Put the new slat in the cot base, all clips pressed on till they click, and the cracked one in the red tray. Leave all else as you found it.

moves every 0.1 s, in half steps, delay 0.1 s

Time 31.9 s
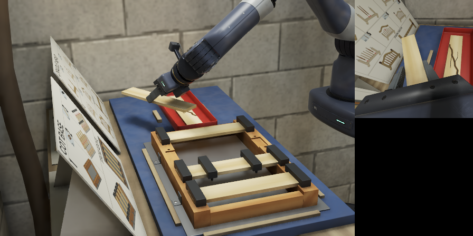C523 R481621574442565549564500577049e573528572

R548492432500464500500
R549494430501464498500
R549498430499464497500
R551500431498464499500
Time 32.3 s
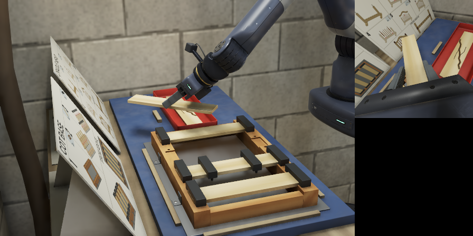C523 R492619558431565531541499591049e582521570

R550502433498464499500
R551506431498464499500
R553508429500462500500
R553512429500462500500
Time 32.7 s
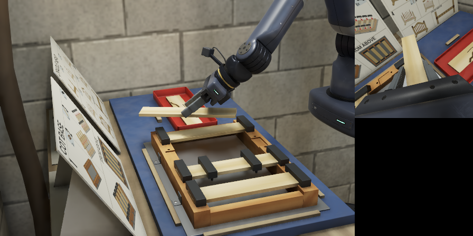C523 R503620543425565511514500599049e589517568

R553518429499464497500
R553528431499464497500
R549534436500466500500
R536538457500476500500
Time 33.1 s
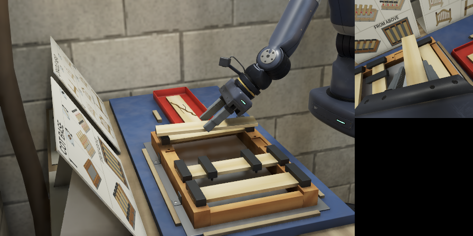C523 R515624527425566489486500599049e593517564

R520536477498486499500
R507524492
R503508499
hold
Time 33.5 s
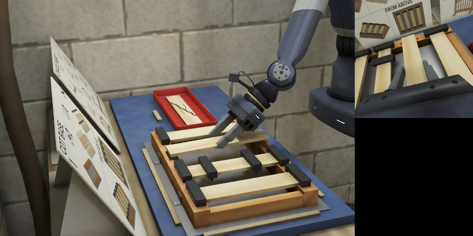C523 R519632520427565480474500597049e591520560

hold
R499498502
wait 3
R499506502
R499514502
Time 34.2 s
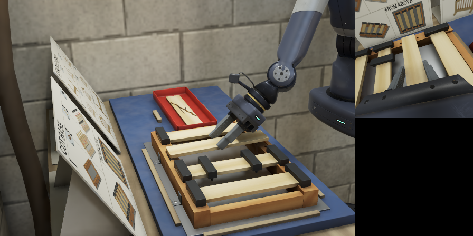C523 R519632520427565480474500597049e591520560

R499514502501500498500
R499508502
R497506501500500500500
R493504502
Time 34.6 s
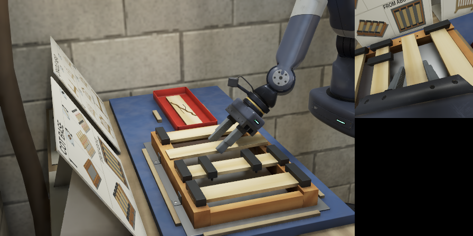C523 R519635520427566480474500597049e589522558

R489504501499498502500
R485506499
R488506498499500502500
R490506499
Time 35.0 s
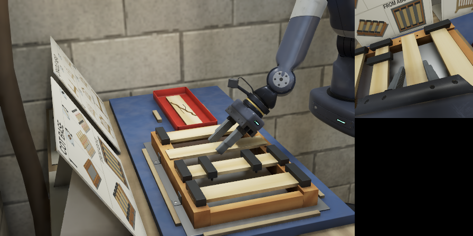C523 R519635520427565480474500596049e589523558

R494506500
R496504501
hold
hold
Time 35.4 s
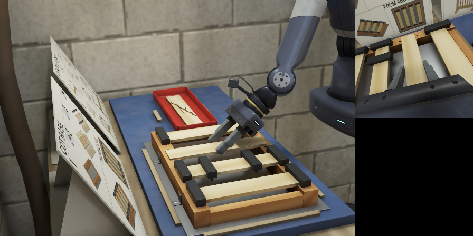C523 R519635520427565480474500596049e589523558

R495504503499500502515
hold
R496504501
hold
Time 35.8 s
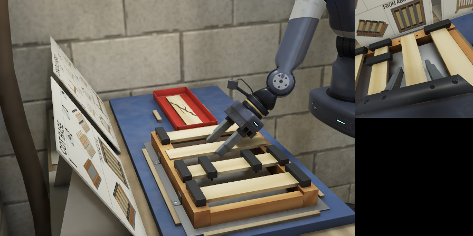C523 R518636520426565480474500596064e588523558

R501494503
R501488503
R501478503
R500468500
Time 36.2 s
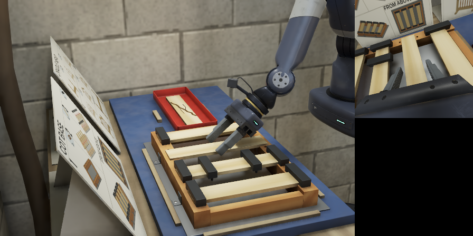C523 R518634520426565480474500596064e589523558

R498460493
R494456479499500502500
R490458454498500506524
R484466429497500509500
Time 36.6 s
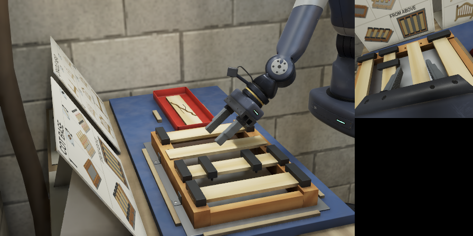C523 R517626516426564479474500596064e593519561

R481480413497500509500
R481492411497500509500
R483504425497500509500
R489514450
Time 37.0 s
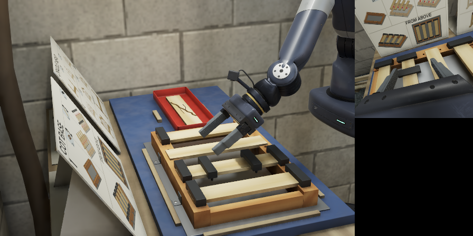C523 R513622498421558478474501597088e593523553

R494514473499500504500
R499508489
R500504500
hold
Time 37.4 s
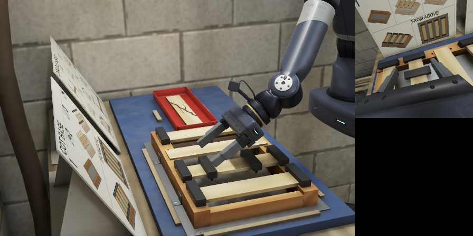C523 R512625492420556478474500597088e592529547

hold
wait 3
R497512503
R494526504
R493532502
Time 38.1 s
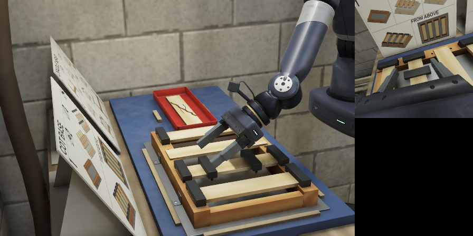C523 R512627492420556478474501597088e591529547

R494530500
R497518501
R499508502
R499502502
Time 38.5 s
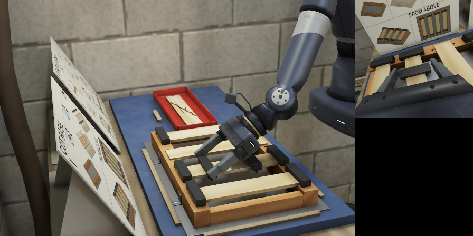C523 R510633492420556478474500597088e588534544

hold
hold
R501498503500500500480
hold
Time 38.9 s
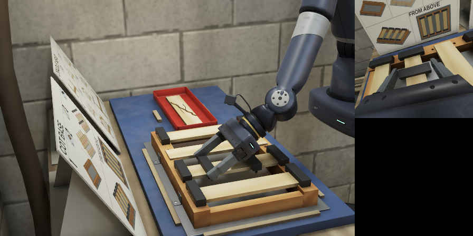C523 R510633492420556478474501597088e588534544

hold
hold
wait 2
R501492503
R501482503
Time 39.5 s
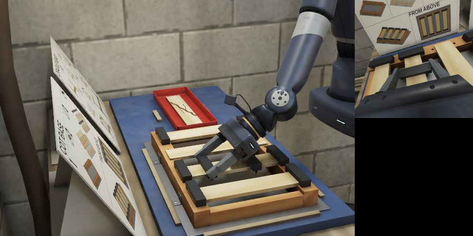C523 R510633492420556478474500597079e588534544

R501472503
R499464504
R487460514
R471462530
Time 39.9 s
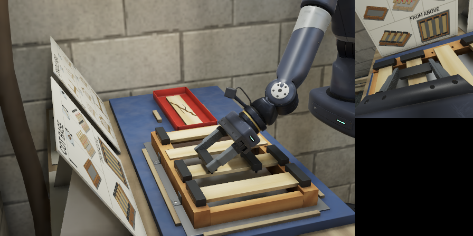C523 R510628492420556478474500597079e590531546

R450472548
R436484565
R432502570
R439516562
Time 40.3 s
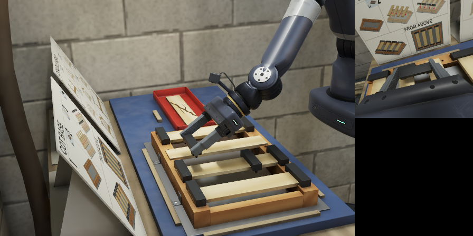C523 R500623502420556478474500597079e586528554

R455526546
R476528526
R492522512
R499508504
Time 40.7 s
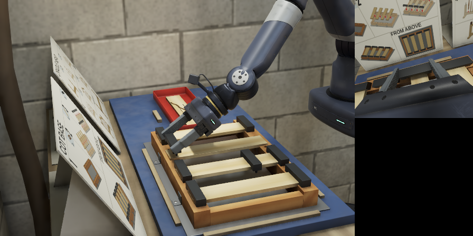C523 R490628511420556478474500597079e579531557

hold
hold
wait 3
R501508503
R501516504
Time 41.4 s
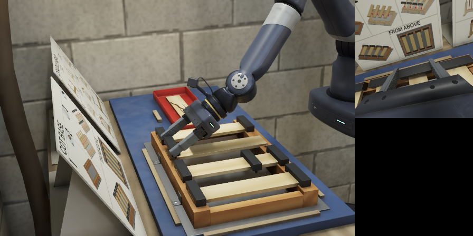C523 R489629511420556478474500597079e578532557

R501516504
R501512503
R501510503
R501508503
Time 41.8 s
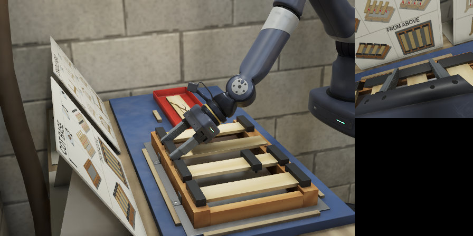C523 R489632512420556478474500597079e576534556

hold
hold
R503514503
R504520501
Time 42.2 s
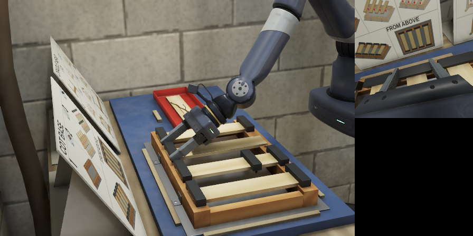C523 R489633512420555478474500597079e576535556

R504526501
R503530503
hold
R503526503
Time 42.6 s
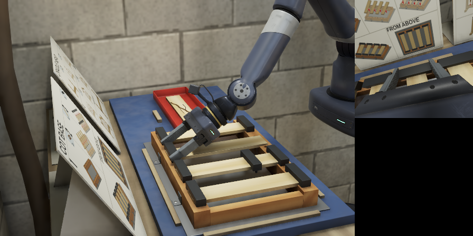C523 R489633512418554478474500597079e576535555

R503518503
R503508503
R503502503
R503498503
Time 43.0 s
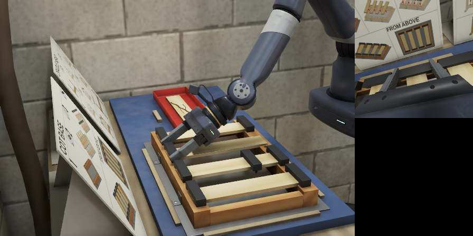C523 R489633512419554478474500597079e576535555

hold
hold
R503496503501500498510
R503496503501500498509
